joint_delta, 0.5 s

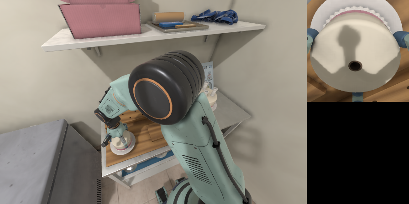R joints -34 25 107 -7 42 19, 379 265 93, -1 -1 -100, 94 34 -1, 103, tips 0 -62 147, 49 29 147, -51 29 147. Torso joints 280. Base. Head -21 45. Camera 49 181 683, 66 -25 -71, -36 -93 0

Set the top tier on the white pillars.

R547413511520573429485t500517500i479488498m521488499
